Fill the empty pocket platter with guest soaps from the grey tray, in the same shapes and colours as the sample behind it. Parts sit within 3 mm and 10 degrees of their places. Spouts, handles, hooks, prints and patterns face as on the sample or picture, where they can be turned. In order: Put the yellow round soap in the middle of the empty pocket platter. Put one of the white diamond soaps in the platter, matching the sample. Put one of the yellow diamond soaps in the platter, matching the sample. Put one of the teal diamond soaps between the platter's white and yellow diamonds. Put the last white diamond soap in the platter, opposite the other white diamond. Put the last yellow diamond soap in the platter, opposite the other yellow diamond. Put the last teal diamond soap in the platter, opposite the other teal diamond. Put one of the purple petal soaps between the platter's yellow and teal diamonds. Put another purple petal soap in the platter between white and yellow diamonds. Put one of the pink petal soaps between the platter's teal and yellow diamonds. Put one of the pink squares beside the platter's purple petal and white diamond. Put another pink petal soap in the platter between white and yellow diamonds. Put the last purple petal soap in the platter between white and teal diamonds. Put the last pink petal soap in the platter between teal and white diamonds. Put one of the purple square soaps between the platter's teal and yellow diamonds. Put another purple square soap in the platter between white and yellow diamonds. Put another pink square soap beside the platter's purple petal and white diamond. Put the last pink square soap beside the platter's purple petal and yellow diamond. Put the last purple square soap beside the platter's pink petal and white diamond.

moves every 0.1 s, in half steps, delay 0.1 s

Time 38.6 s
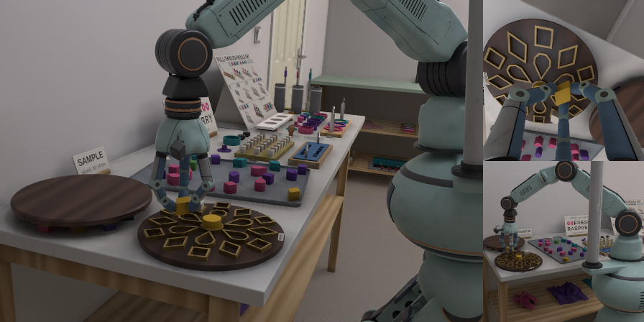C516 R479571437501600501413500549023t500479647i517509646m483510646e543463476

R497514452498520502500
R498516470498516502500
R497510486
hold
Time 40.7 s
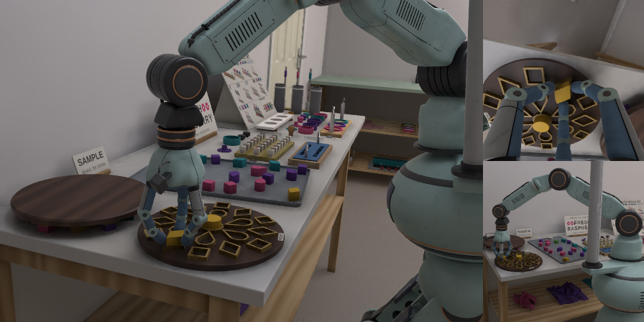C516 R478580428500600500421500561030t500476647i520511646m480512647e540473468

Ri500501500
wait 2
R500488500
R500474502
R501466504
R502464510500498500500
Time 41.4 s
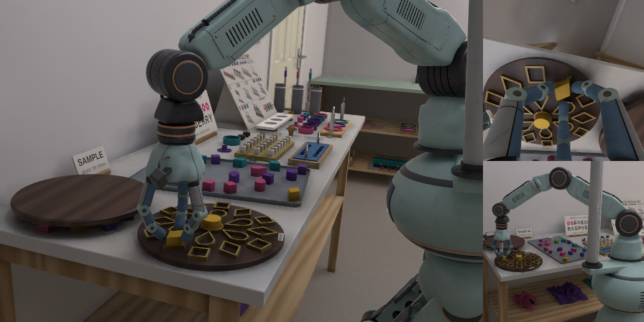C516 R478577428500600500421500561032t500476647i520512646m479512647e541471469

R505466527500494500500
R510470549500490498500i501501500
R514478573500488498500
R520486590500488500500
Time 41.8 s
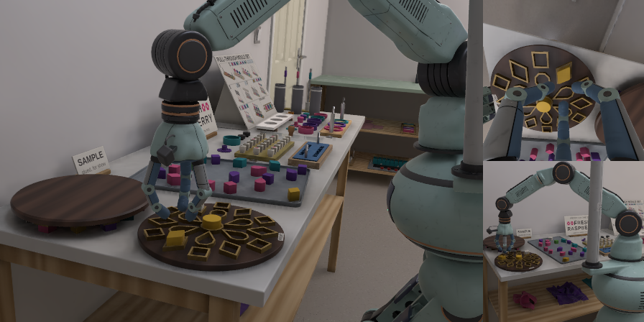C516 R478571432500600500419500559032t500476647i520512646m479512647e543464473

R522490600500488500500
R521494604500488500500
R521498604502490500500
R522500602502490500500
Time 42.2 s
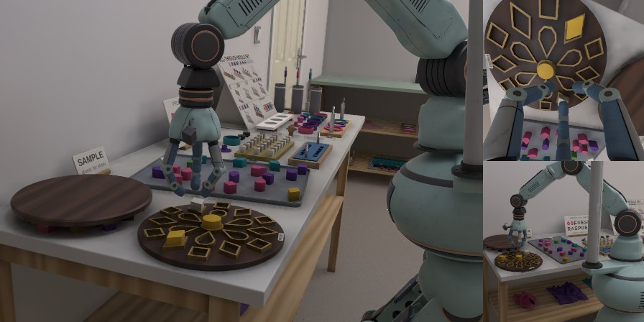C516 R483568454500600499413500550033t500476647i521513646m479512647e547454485

R523500604502488498500
R521498606500488498500
R521498604500488500500
R523500604502488500500
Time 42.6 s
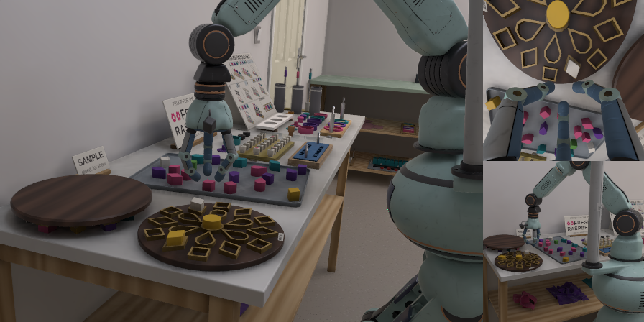C516 R487568474500600500410500544033t500476647i521513646m479512647e550448496

R523500604502490500500
R520500602500490500500
R521500604500488500500
R523500606502488500500
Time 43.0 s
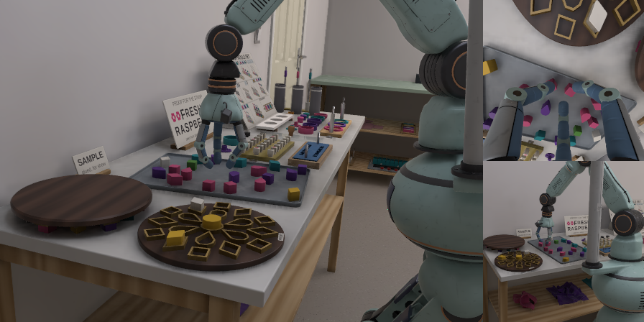C516 R492568499500600499406500535033t500476647i521513646m479512647e553444507

R523500604502488500500
R523500604502488500500
R520502602502490500500
R520504602502490500500
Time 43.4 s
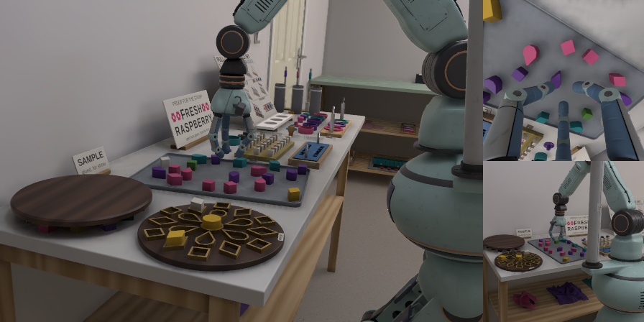C516 R497568522500600500403500526033t500476647i521513646m479512647e556442517

R520508598500488500500
R521512594500488500500
R516518582502488500500
R514524569502490500500
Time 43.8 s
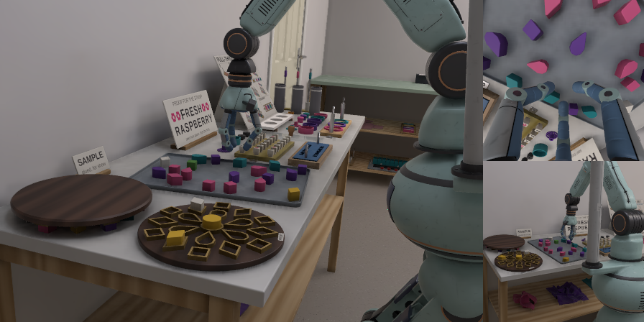C516 R501569544500600499402500518033t500476647i521513646m479512647e558443527

R509528547502490500500
R505530527502492500500
R503520514
R501506504500498500500
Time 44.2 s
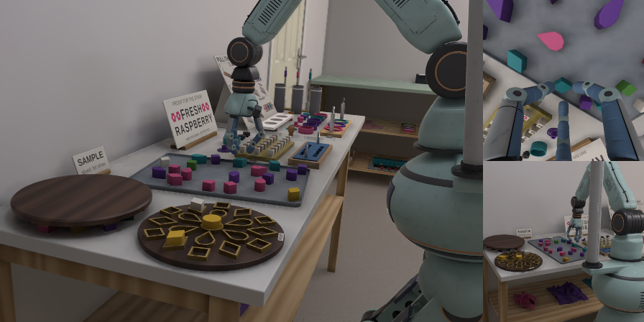C516 R503575555500600500401500510033t500476647i521513646m479512647e556447533

hold
hold
R498512500
R498524502
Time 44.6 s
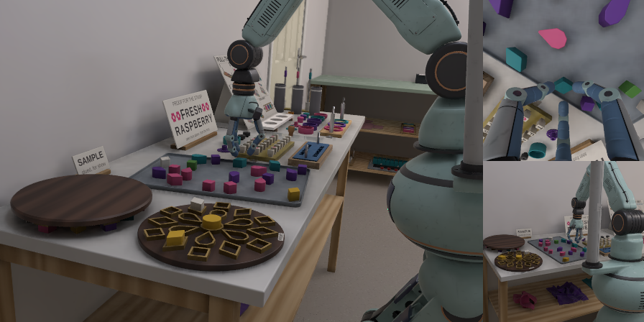C516 R503576555500600500400500509033t500476647i521513646m479512647e555448533

R500528502
R500526500
R500520500
R500512500
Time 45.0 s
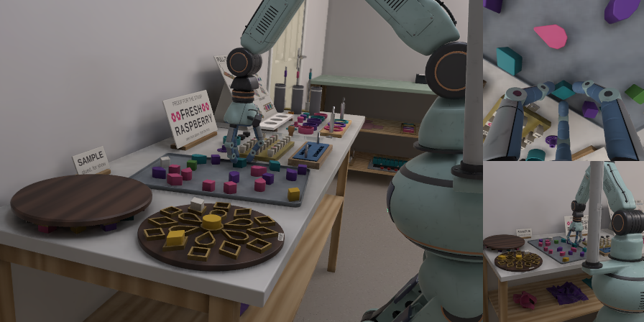C516 R503581556500600500400500509033t500476647i521513646m479512647e553451534

hold
hold
Rt500506500i496497500m505497500
hold
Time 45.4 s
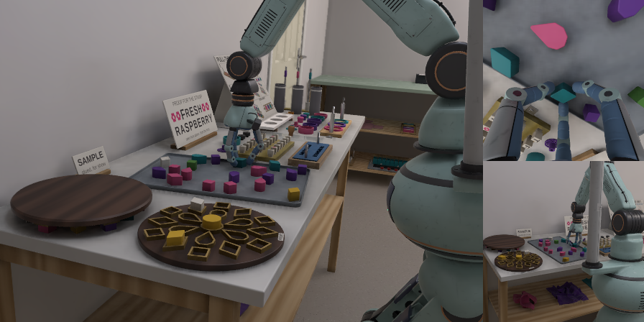C516 R503583556500600500400500509033t500476647i521513646m479512647e552452535

Rt500506500i496497500
Rt500501500i498499500m501500500
Rt500504498i496498498m505497497
Rt500506497i493496496m508495496
hold
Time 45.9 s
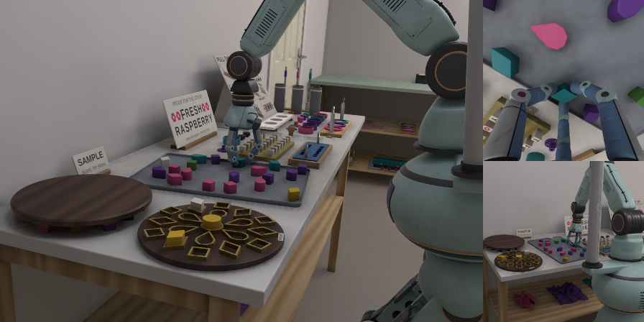C516 R503583556500600500400500509025t500480647i518510647m482511647e552452535

hold
R500486500i494497498
R500472498
R499462496500502500500
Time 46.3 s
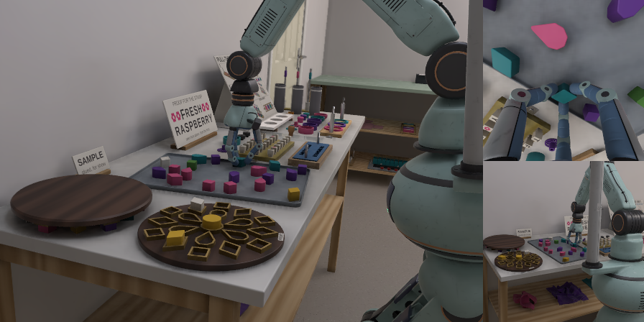C516 R503582556500600500400500509023t500481646i518510646m482510647e552451534

R496460491500504500500
R490462471500508500500
R484468450500512500500
R477478427500514500500
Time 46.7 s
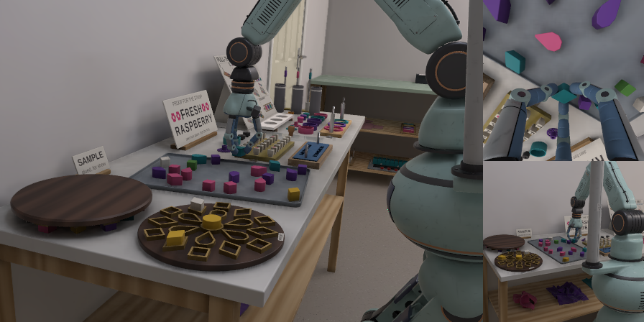C516 R502573553500600500401500513023t500481646i518510646m483510647e556446531

R470486410500514500500
R466492401500512500500
R465494397500512500500
R467498394498514500500
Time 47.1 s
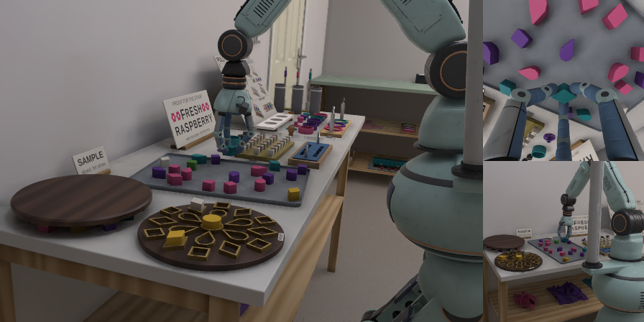C516 R496570534500600501403500523023t500481646i518510646m483510647e555445522

R466500392498514500500
R465500395500512500500i493498497m507495497
R465500397500512500500
R467502394498514500500
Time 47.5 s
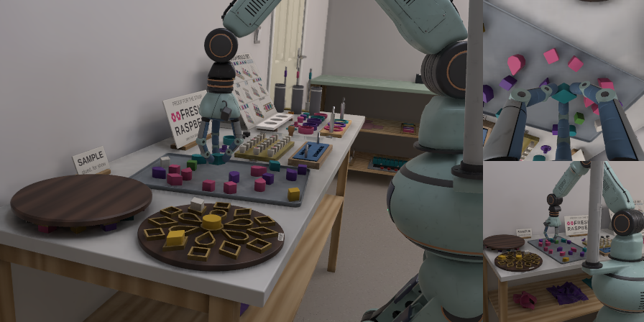C516 R489569511500600501405500532023t500481646i518510646m482510647e551446512

R465500395498514500500
R465500397498514500500
R465502395498514500500
R467502394500512500500
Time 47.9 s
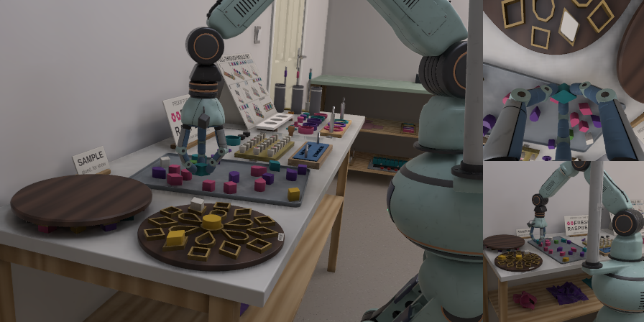C516 R481569488500600500409500542023t500481646i517510646m482510647e547451501

R467504396500512500500
R466506399498514500500
R469508404498514500500
R473510416500512502500
